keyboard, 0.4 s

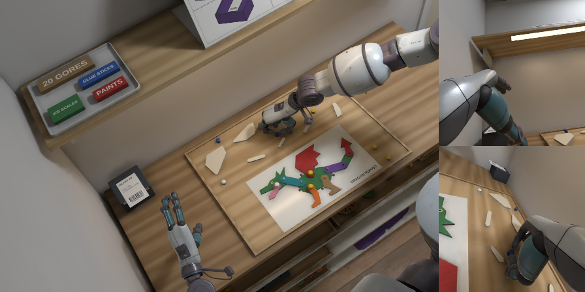R -2 1383 956, -1 100 0, -99 -1 15, 10, tips 24 36 133, 26 79 136, 9 54 92. L -298 1231 583, -9 40 91, 42 85 -33, 119, tips 22 14 152, 30 -130 154, 6 -130 154. Base. Camera 1402, -13 83 55, 99 16 0

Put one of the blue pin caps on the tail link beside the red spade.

R> a1 f6 x8 thumb 1 5 0 index 1 -4 0
